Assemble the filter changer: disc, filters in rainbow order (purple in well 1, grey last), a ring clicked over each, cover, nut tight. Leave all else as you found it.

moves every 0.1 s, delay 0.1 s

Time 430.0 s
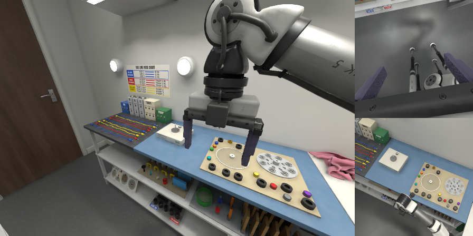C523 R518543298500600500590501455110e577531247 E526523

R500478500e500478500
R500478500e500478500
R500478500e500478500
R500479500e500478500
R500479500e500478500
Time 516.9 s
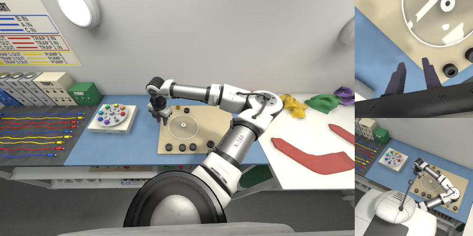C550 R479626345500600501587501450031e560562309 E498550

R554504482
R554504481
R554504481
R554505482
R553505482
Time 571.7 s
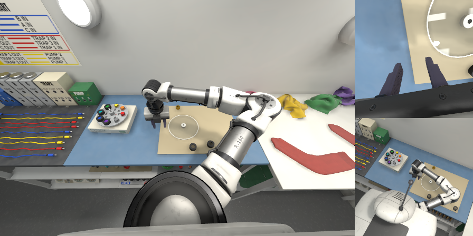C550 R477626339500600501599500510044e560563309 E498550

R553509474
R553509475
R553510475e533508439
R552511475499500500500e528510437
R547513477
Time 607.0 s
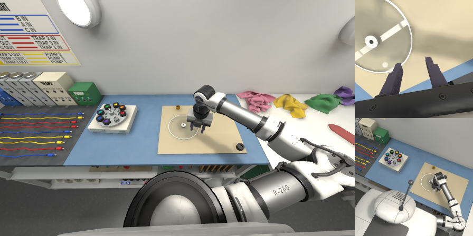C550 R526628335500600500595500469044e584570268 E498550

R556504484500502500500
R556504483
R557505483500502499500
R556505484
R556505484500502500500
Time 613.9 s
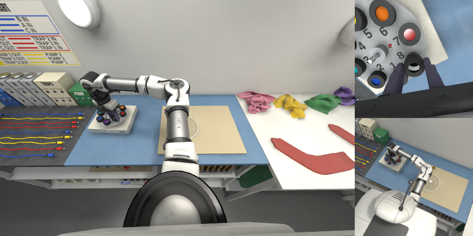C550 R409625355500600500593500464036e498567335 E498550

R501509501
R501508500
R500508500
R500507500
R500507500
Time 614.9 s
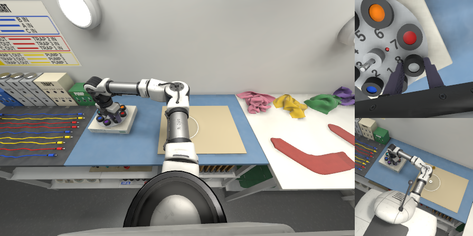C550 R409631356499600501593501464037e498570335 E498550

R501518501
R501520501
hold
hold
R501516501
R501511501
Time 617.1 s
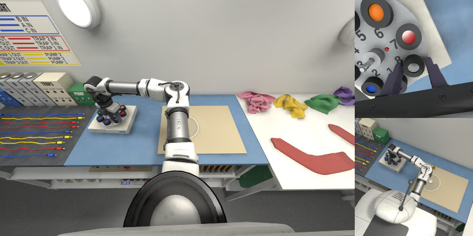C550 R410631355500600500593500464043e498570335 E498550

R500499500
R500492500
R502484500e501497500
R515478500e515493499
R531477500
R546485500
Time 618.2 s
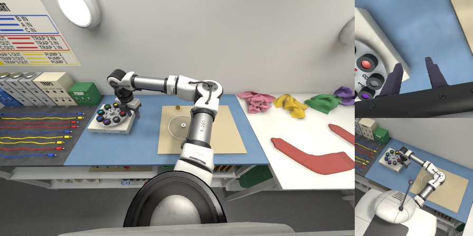C550 R440623355500600500593500464043e525566330 E498550

R557508500
R557508500
R557508499
R557508499e544509469
R556508499e540510468
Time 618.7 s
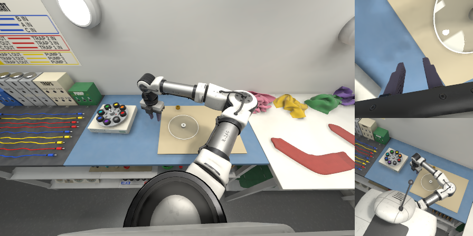C550 R469628355500600500593500464034e550568318 E498550

R556509499e536507467
R556509500
R555510500
R549512499
R540514499
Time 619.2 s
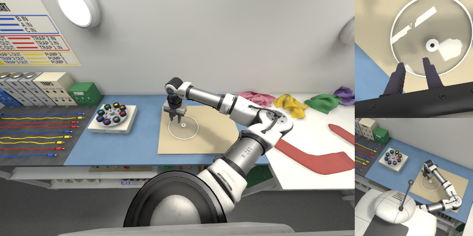C550 R498632354500600500593500464034e568571301 E498550

R525513500500500500500
R513512500
hold
hold
R500500500
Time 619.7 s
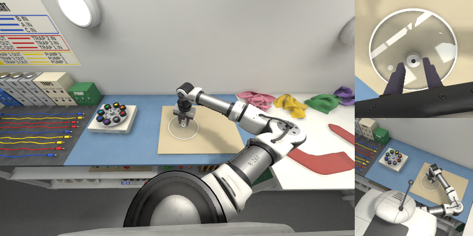C550 R507637354500600500593500464034e574574293 E498550

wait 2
R499504501
R499508501
R500512501
R500512500
R500510500
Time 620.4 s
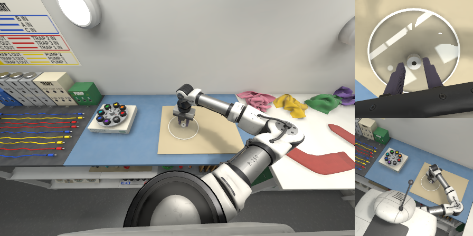C550 R507640354500600500593500464034e573575293 E498550

R500507500
hold
hold
hold
R500500500500500500482
hold
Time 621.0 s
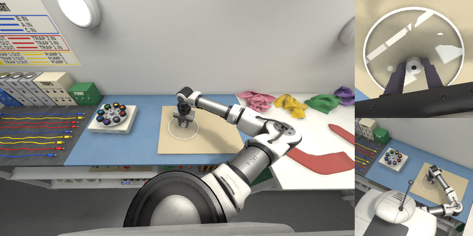C550 R507643354500600500593500464034e573577293 E498550

hold
hold
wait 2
R499496500
R496489501
R486480502
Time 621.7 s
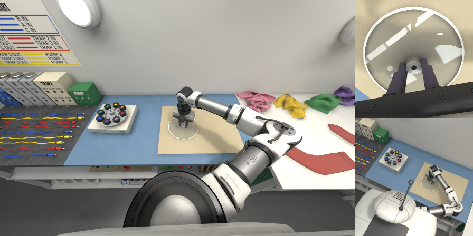C550 R507643354500600500593500464027e573577293 E498550

R471473504500499500500
R457472505500497500500
R448477506500497500500
R445482506500497500500e466496537
R444483507500497500500e463495536
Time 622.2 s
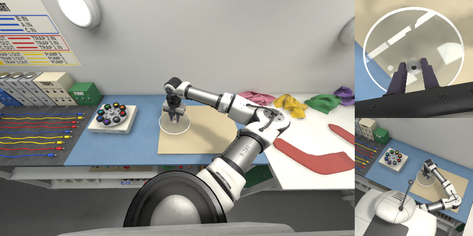C550 R491632356500600500594500467027e565571304 E498550

R444484507500497500500
R444484508500497501500
R444484507500497501500
R444484507500497500500
R444484507501496500500
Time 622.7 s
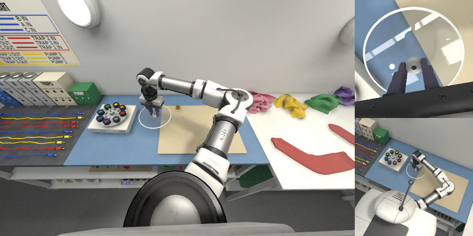C550 R463623360500600499596500472027e545567321 E498550

R444484507
R444484507501497501500
R444484507500497500500
R444484507500496500500
R444485507500497500500
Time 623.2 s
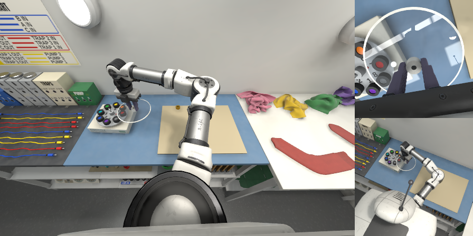C550 R434615363500600500597500477027e519562332 E498550

R444485507501497500500
R444487507501497500500
R449495506501497501500
R457507505501497501500
R471514504
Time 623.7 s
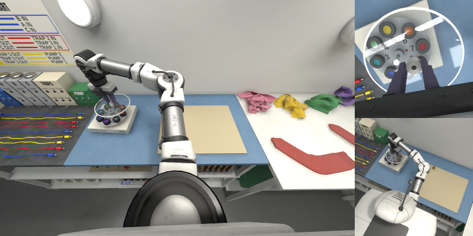C550 R406609367500600500598500483027e490560334 E498550

R485515503500499500500
R496511502
R500506501
hold
hold
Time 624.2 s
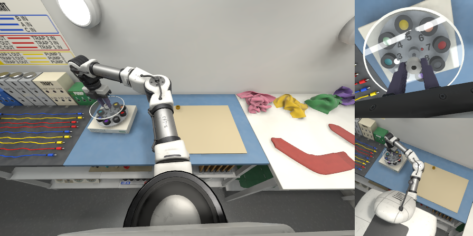C550 R398615368500600500599500484027e481563333 E498550

hold
R500501500
R501503500
R501505501
R501505501
R500505500
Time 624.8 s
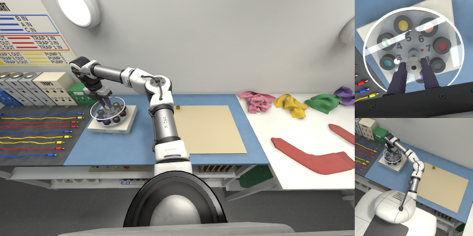C550 R398617368500600500599500484027e482563333 E498550

R500506500
R500506500
R500506500
R500505500
R500506500
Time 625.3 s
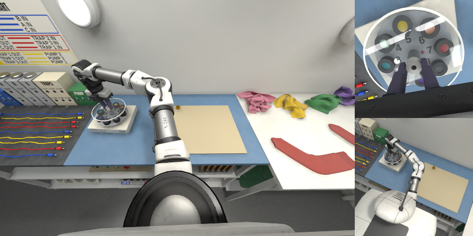C550 R398620368500600500599500484027e482565333 E498550

R500506500
R500506500
R500505500
R500506500
R500506499
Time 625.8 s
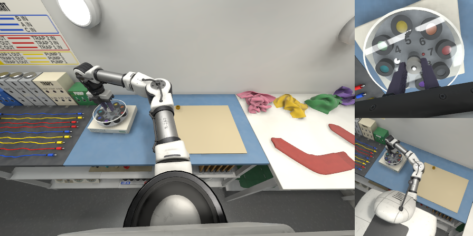C550 R398623368500600500599500484027e482566333 E498550

R500506500
R500505500
hold
R500500500
hold
hold
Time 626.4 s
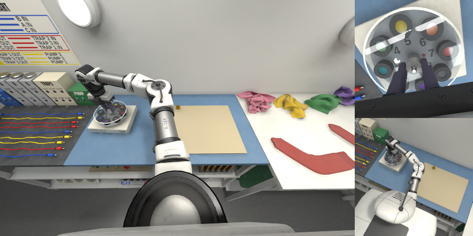C550 R398624368500600500599500484027e482567334 E498550

hold
hold
hold
R500500500500500500510
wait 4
R500495500
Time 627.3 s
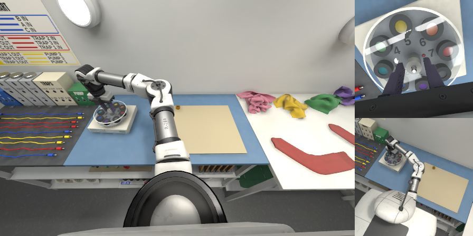C550 R398624368500600500599500484037e482567334 E498550

R501487500
R508477502
R519471505500498500500
R533478508500496500500
R545491511500495500500
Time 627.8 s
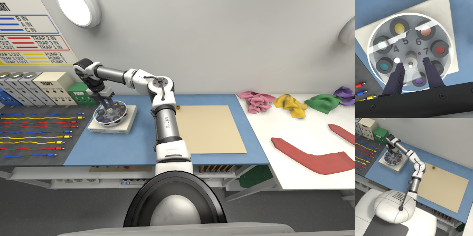C550 R402617369500600500599500485037e485563334 E498550

R553505513500495500500
R554510514499495500500
R554512513499494500500
R553512513500494500500
R553513513500494499500
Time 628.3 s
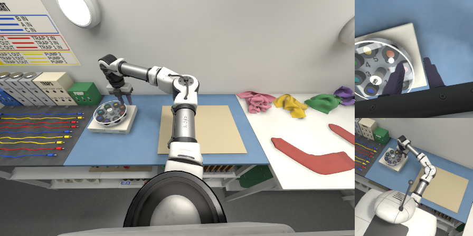C550 R427617375499600500600501494037e508564334 E498550

R553512513500495499500
R554512513499495500500
R554512514499495500500
R553512513500494500500
R553511513500494500500
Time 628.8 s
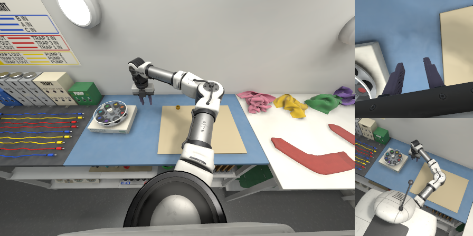C550 R454623382500600500600500504037e528567329 E498550

R554511513500494500500
R554512514500495499500
R553513513500495499500
R552513513500495500500
R547514512500495500500
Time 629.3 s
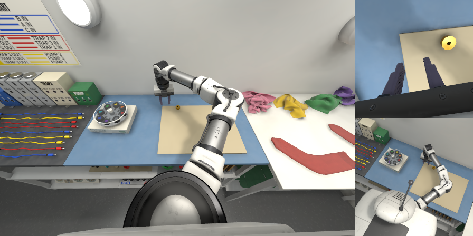C550 R481629388500600500599500514037e543570322 E498550

R539516510500496500500
R526516506500497500500
R514514503500498500500
R506508502
hold
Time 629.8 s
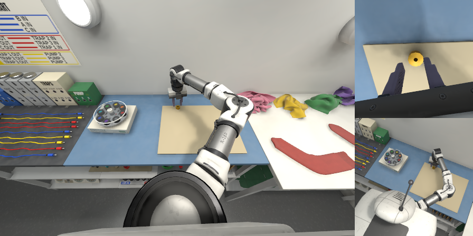C550 R498637393499600500598501521037e550574318 E498550

hold
hold
R499504500
R500509500
R500512500
R500512500
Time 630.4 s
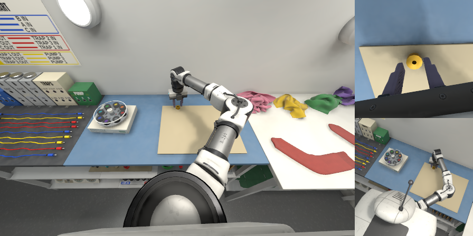C550 R498639393500600500598500521037e550575318 E498550

R500510500
R500507501
R500504501
hold
hold
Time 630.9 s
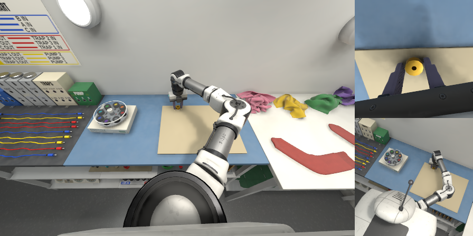C550 R498644393500600500598500521037e549577318 E498550

R500500500500500500479
hold
hold
hold
hold
hold
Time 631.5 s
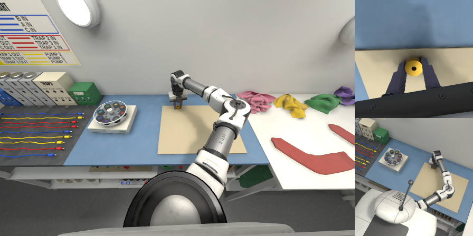C550 R498644393500600500598500521029e549577318 E498550

R500498500e500503500
R497492499
R492484498500499500500
R478476494500497500500
R463473490500496500500
R450476488500494500500
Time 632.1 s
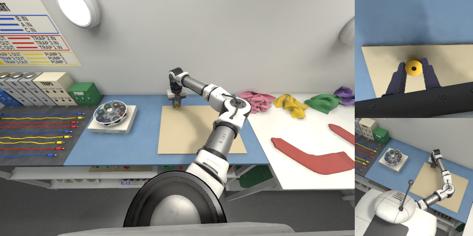C550 R495638392500600500598500522029e548575319 E498550

R446481487500494500500
R444484486500494500500
R444485485500493500500
R443485486500493500500
R444485486500493500500
